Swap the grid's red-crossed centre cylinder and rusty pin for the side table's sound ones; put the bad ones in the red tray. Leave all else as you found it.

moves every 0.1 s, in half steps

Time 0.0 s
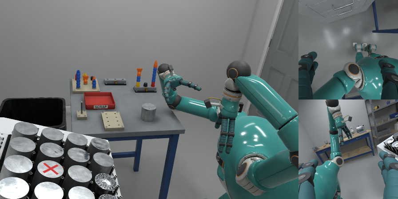C526 R551618522530507405408530473126t500425646i512574647m488574647e558674615 L576622448500600500507500600126t500575645i512426647m488426647e622601401

hold
R502494500 L500496500
R502482500e496490490 L502482500e492488494
R502466500e496478482 L504466500e494472494
R502456500500500502500e496466482 L502456500500500502500e502460500
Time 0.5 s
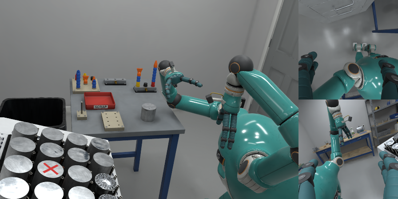C526 R551614521530507405408530473126t500425646i512574647m488574647e558671613 L576618448500600500507500600126t500575645i512426647m488426647e621598401

R502450500e496460484 L502452500e510456508
R500452500e498458488 L502452500e512454510
R500458500e502462492 L500458500e504458504
R500460500e504464492 L500460500e500460500
R500458500e504460492 L500458500e502458500
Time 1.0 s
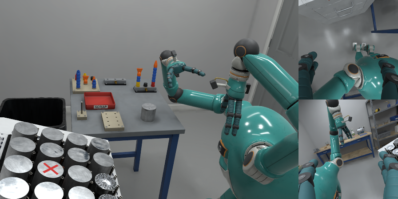C526 R552601522530507405408529473126t500425646i512574647m488574647e558660609 L577605448499600499507501600126t500575645i512426647m488426647e622586402

R500460500e504460492 L500458500e500458498
R498464500e506464492 L498462500e492462494
R496472500e508472492 L496472500e488466488
R496488500500500498500e506488492 L494488500500500498500e490478490
R496500500 Le494492496
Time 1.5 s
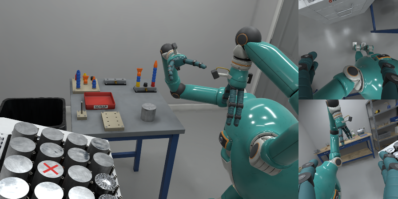C526 R551593522530507405409530473126t500425646i512574647m488574647e559652607 L576597448500600499507500600126t500575645i512426647m488426647e621576401

hold
hold
hold
hold
hold
R496500496500502502500
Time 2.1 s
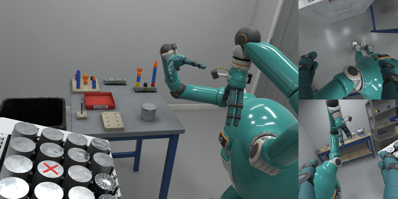C526 R551593522530507405408530473126t500425646i512574647m488574647e559652607 L576597448500600500507500600126t500575645i512426647m488426647e620576400

R490500492498504506500
R484500488496508508500
R476500484496512512500
R468500480496514516500e498494500
R462500476494518520500e498494500
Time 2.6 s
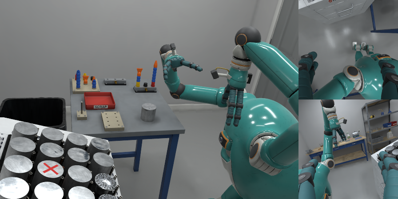C526 R546593518523507403405522479126t500425646i512574647m488574647e559652606 L576597448500600500507500600126t500575645i512426647m488426647e620576401

R456500474492522526500e500498500
R450498472494524532500e498494498
R444498474494526536500e498492498
R438498474494528540500e498494496
R436494474494530546500e496494494
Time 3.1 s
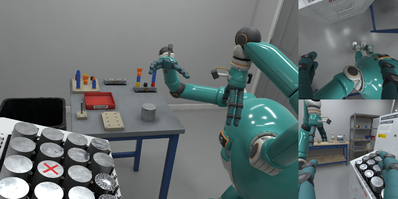C526 R532593511500504400400492500126t500425646i512574647m488574647e558650605 L576597448500600500507500600126t500575645i512426647m488426647e621576400

R434492474496532552500e496494496
R434490478498534558500e496492496
R436484482500534564500e496492494
R442480484504534570500e496492494 L500500500
R448476486506536576500e496490496
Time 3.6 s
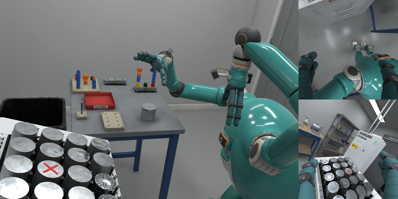C526 R511588504468492406429436530126t500425646i512574647m488574647e557648603 L576597448500600499507501600126t500575645i512426647m488426647e621576401

R456472488508536582500e496490494
R468468488510536586500e496490494
R482464484514534590500e496488494
R496462482517534592500e494486490
R512456478517532596500e494486490
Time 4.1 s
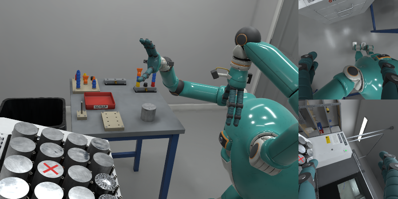C526 R504580501455470416501405533126t500425646i512574647m488574647e556645602 L576597448500600500507500600126t500575645i512426647m488426647e621576401

R530454474517528596500e492486486
R544454470517526596500e492482484
R558458464515522596500e492476484
R570464458515520596500
R580478454517518596500
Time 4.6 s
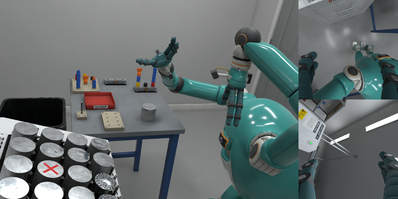C526 R518566491478446419588453507126t500425646i512574647m488574647e553639597 L576597448500600499507501600126t500575645i512426647m488426647e620576401

R588490450519514598500
R590510446521512598500e496466486
R590530446521510600500e496470484
R584548446523506598500e496470482
R574564448525504596500e496468480
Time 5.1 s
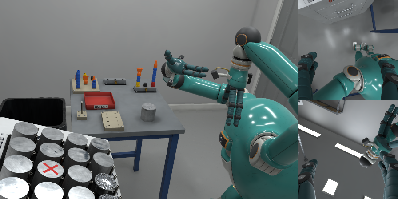C526 R543572476516460410589545496126t500425646i512574647m488574647e552631593 L576597448500600500507500600126t500575645i512426647m488426647e620576400

R562580454527500596500e498464482
R548592460529498594500e500466486
R534598468529498592500e500468484
R518604476530496588500e500468482
R502604484532494584500e502468486
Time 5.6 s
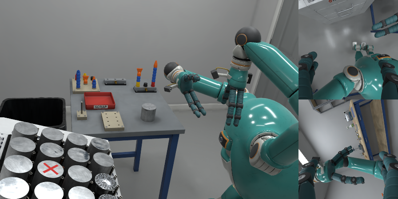C526 R555595466533503406529595513126t500425646i512574647m488574647e552623588 L576597448500600500507500600126t500575645i512426647m488426647e621576400

R486602492534494582500e502466482
R474596502536494578500e502470482
R462588510536494572500e504470486
R452576518536494568500e502472486
R446566524536494564500e504474488
